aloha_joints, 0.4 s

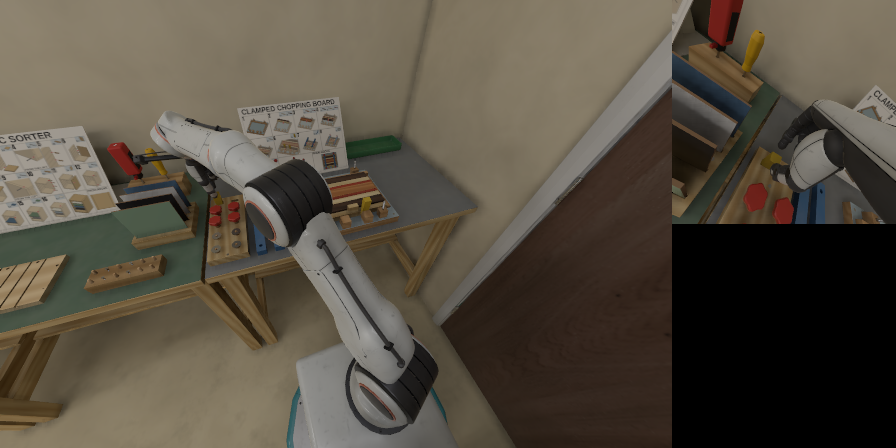R joints -29 35 64 -39 57 25, 765 335 98, 2 0 -100, 100 -1 2, 15, tips 21 40 176, 26 92 178, 5 62 106, -14 57 94, -30 55 84. Torso joints 369. Base. Head -19 47. Camera 17 132 595, 65 -23 -73, -33 -94 0
[-0.505, 0.611, 1.124, -0.678, 0.992, 0.436, 0.11, 0.021, 0.040, 0.176, 0.026, 0.092, 0.178, 0.005, 0.062, 0.106, -0.014, 0.057, 0.094, -0.030, 0.055, 0.084, 0.369, 0.000, 0.000, 0.000, -0.334, 0.817]

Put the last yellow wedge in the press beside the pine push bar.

[-0.506, 0.613, 1.131, -0.679, 0.983, 0.443, 0.11, 0.021, 0.040, 0.176, 0.027, 0.092, 0.178, 0.003, 0.062, 0.106, -0.014, 0.057, 0.094, -0.030, 0.055, 0.084, 0.369, 0.000, 0.000, 0.000, -0.334, 0.817]
